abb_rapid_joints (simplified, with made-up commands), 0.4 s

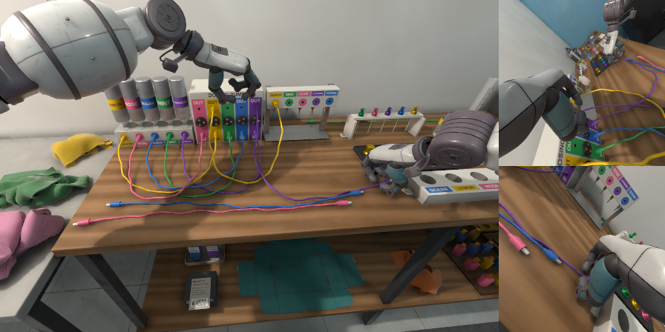R joints 142 77 -118 116 60 -49 33, 709 -414 801, 4 -16 -99, 96 27 0, 5, tips 24 40 133, 26 77 135, 9 54 93. L joints 128 32 -83 81 113 -51 -47, 880 -28 997, 27 -20 -94, -7 97 -23, 4, tips 24 -40 133, 27 -76 135, 8 -54 93. Torso joints 286. Base. Head -5 38. Camera 262 -7 1248, 78 -6 -62, -8 -100 0
T_ROB_R: MoveAbsJ [142.5,77.2,-117.8,116.5,60.1,-49.1,32.9], v10, fine, tool0;
T_ROB_R: g_MoveTo 4.9;
T_ROB_R: Set_thumb [24.3,40.3,133.1];
T_ROB_R: Set_index [26.3,76.9,135.3];
T_ROB_R: Set_middle [8.8,54.3,92.9];
T_ROB_L: MoveAbsJ [128.3,32.3,-82.5,81.1,113.1,-51.3,-46.6], v10, fine, tool0;
T_ROB_L: g_MoveTo 4.3;
T_ROB_L: Set_thumb [24.2,-40.4,133.2];
T_ROB_L: Set_index [26.9,-75.9,135.2];
T_ROB_L: Set_middle [8.0,-54.4,92.8];
Set_torso [286.3];
Set_base [0.0,0.0,0.0];
Set_head [-4.6,38.2];

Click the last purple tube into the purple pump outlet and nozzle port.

T_ROB_R: MoveAbsJ [142.0,77.1,-117.8,116.2,59.7,-48.6,33.2], v10, fine, tool0;
T_ROB_R: g_MoveTo 0.6;
T_ROB_R: Set_thumb [24.3,44.4,133.1];
T_ROB_R: Set_index [26.5,72.0,135.5];
T_ROB_R: Set_middle [8.0,54.4,92.8];
T_ROB_L: MoveAbsJ [128.3,32.3,-82.5,81.0,113.2,-51.3,-46.7], v10, fine, tool0;
T_ROB_L: g_MoveTo 4.4;
T_ROB_L: Set_thumb [24.0,-41.0,133.2];
T_ROB_L: Set_index [26.8,-76.0,135.2];
T_ROB_L: Set_middle [8.5,-54.4,92.3];
Set_base [-0.1,0.0,0.0];
Set_head [-4.5,38.2];
